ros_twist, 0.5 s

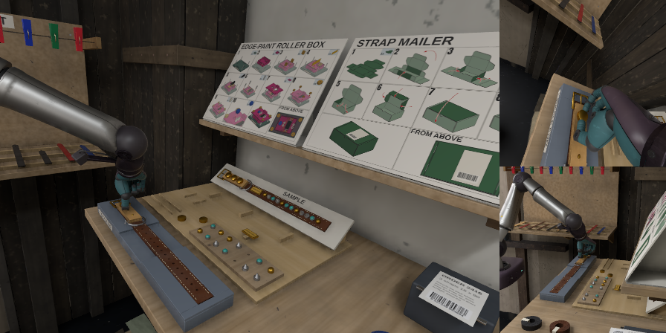R 487 128 35, -1 0 -100, 37 93 0, 9, tips 17 30 106, 18 63 107, 7 44 64, -10 41 57, -21 40 52. Base. Camera 207 -605 402, 69 66 -30, 71 -70 8

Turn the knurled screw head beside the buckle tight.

twist: {linear: {x: 0.001, y: 0.004, z: -0.001}, angular: {x: 0.01, y: -0.01, z: 1.31}}
gripper: {position: 0.012}
thumb: {thumb_x: -0.001, thumb_y: -0.014, thumb_z: 0.004}
index: {index_x: -0.001, index_y: 0.012, index_z: 0.004}
middle: {middle_x: 0.000, middle_y: 0.000, middle_z: 0.003}
ring: {ring_x: 0.000, ring_y: -0.001, ring_z: 0.002}
little: {little_x: -0.001, little_y: 0.000, little_z: 0.003}
cmd_vel: {linear: {x: 0.000, y: 0.000}, angular: {z: 0.000}}
